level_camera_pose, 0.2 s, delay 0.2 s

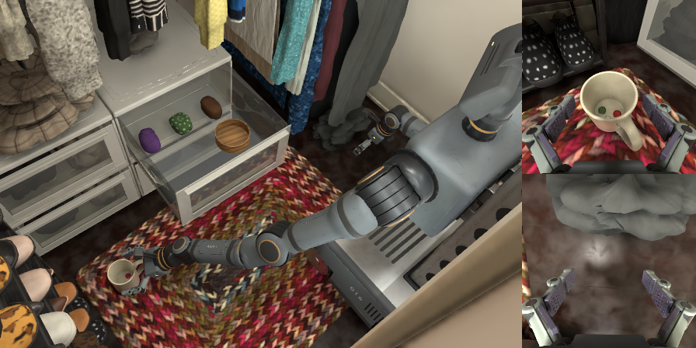R 471 1323 966, -19 97 18, 75 3 66, 106. L -335 1298 444, -85 51 -15, -17 0 99, 106. Camera 1378, 5 85 53, 100 -6 0
R618831492481597518575503566106 L416825361415551485483500599106

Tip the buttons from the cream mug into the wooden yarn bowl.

L416825361415551485483500599066
